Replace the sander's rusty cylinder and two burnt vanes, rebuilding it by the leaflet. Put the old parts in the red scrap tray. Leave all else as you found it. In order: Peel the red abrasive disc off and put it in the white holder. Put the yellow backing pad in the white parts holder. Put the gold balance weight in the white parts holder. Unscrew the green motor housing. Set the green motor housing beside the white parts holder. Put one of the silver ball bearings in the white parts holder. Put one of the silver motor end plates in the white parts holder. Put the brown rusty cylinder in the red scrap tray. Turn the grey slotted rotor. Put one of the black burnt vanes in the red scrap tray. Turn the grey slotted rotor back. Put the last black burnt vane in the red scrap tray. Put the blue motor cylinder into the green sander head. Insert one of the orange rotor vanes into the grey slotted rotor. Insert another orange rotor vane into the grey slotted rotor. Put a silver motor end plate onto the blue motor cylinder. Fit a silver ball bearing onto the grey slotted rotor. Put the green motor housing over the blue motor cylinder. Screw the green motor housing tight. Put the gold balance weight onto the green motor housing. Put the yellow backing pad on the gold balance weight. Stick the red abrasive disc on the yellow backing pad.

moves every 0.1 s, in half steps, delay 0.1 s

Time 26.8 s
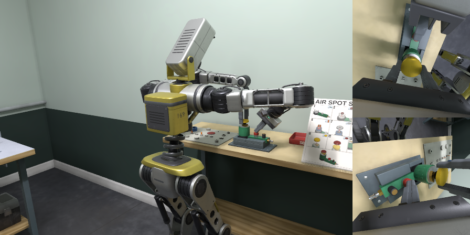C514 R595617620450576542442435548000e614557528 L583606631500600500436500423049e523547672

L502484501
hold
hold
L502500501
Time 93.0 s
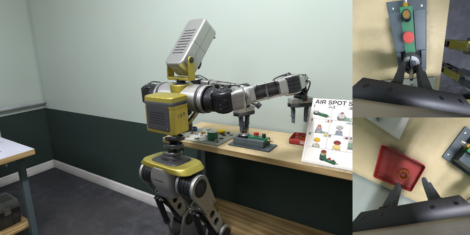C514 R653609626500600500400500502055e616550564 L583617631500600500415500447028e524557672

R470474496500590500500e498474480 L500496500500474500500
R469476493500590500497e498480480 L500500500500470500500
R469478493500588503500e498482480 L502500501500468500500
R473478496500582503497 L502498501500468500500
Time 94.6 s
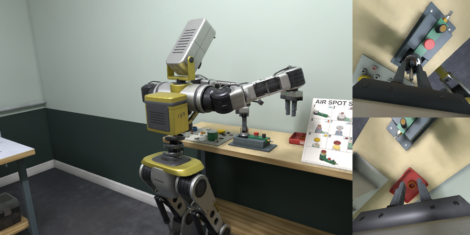C514 R642599624500600500466500594031e616542556 L584616632500600500472500404028e524557672

hold
R500500500500500500497
hold
R500500500500500500497
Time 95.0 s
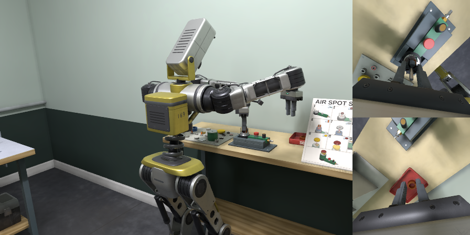C514 R642599624500600500466500594025e616542556 L583616632500600500472500404028e524557672

hold
R500500500500500500497
hold
R500500500500500500497
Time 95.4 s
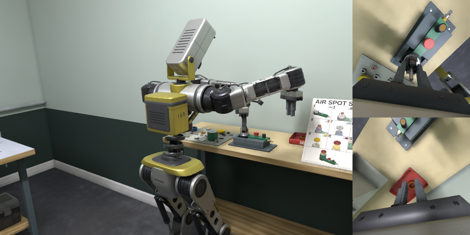C514 R642599624500600500466500594019e616542556 L583616632500600500472500404028e524557672

L498498499
hold
hold
L499500502
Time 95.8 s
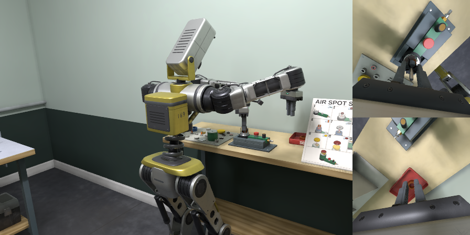C514 R642599624500600500466500594016e616542556 L583616631500600500472500404028e524557672

L499504502
L500508500
L500510500
L500514500
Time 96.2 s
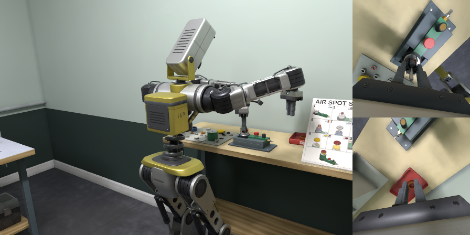C514 R642599624500600500466500594016e616542556 L583617632500600500472500404028e524557672

L500500500
hold
hold
hold
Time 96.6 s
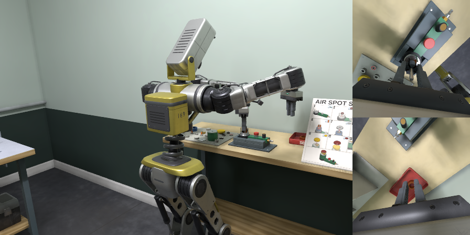C514 R642599624500600500466500594016e616542556 L583617632500600500472500404028e524557672

hold
hold
hold
hold
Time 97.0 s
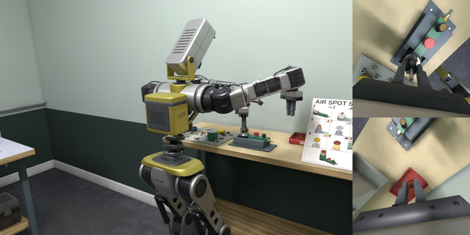C514 R642599624500600500466500594016e616542556 L583617632500600500472500404028e524557672

L500500500
L500502500
hold
L497502500
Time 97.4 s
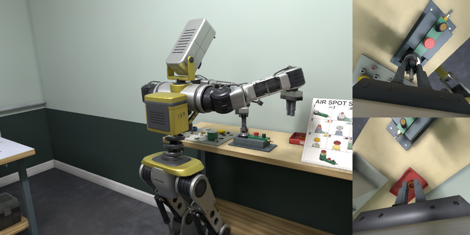C514 R642599624500600500466500594016e616542556 L583617632500600500472500404028e524557672

hold
L497504497
L500504497
L501502496500500500500
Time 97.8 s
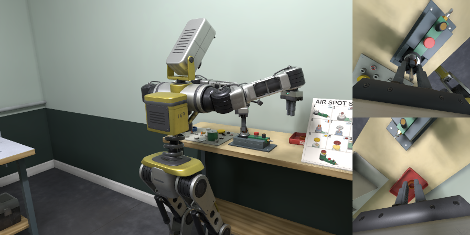C514 R642599624500600500466500594016e616542556 L583617631500600500472500404028e524557673

hold
L501504498
L503502500
L503502503
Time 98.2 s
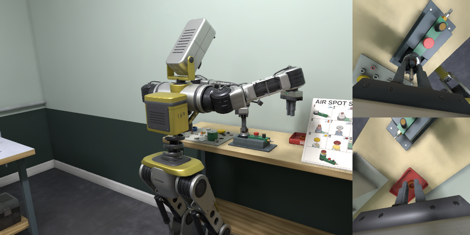C514 R642599624500600500466500594016e616542556 L583617631500600500472500404028e524557672

hold
L499500502
L496502502
hold
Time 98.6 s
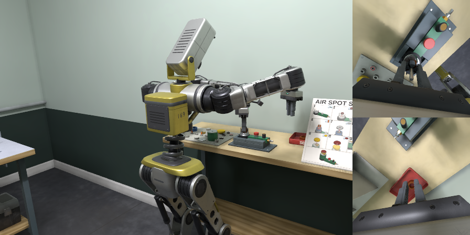C514 R642599624500600500466500594016e616542556 L583617631500600500472500404028e524558672

hold
L498502499
L500502497
L500502497
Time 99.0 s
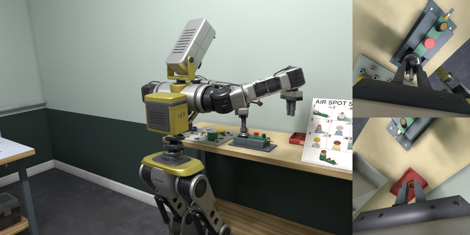C514 R642599624500600500466500594016e616542556 L583618631500600500472500404028e524558673

L501502498
L503502500
L502502501
L499502502
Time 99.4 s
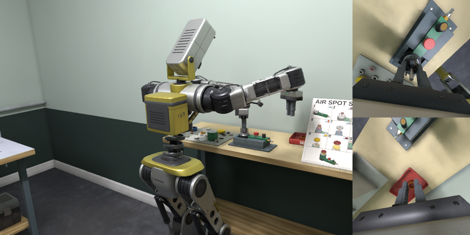C514 R642599624500600500466500594016e616542556 L583619631500600500472500404028e524558672

hold
L500500500
hold
hold
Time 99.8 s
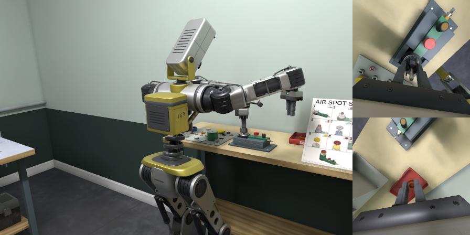C514 R642599624500600500466500594016e616542556 L583619631500600500472500404028e524558672

hold
L500500500
hold
L500502500
hold
L500502500
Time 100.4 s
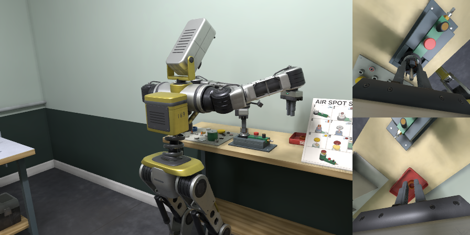C514 R642599624500600500466500594016e616542556 L583619631500600500472500404028e524559672

hold
hold
hold
hold
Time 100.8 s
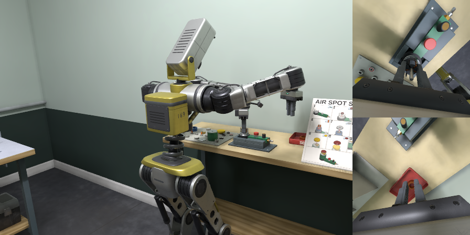C514 R642599624500600500466500594016e616542556 L583620631500600500472500404028e524559672

hold
hold
hold
hold
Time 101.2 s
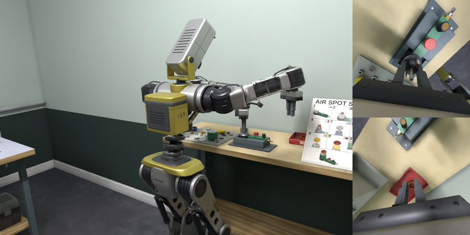C514 R642599624500600500466500594016e616542556 L583620631500600500472500404028e524559672

hold
hold
hold
L498500499500500500512
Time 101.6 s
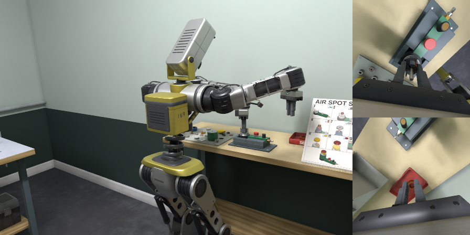C514 R642599624500600500466500594016e616542556 L583620631500600500472500404028e524559672

hold
L499500502
hold
L500498500
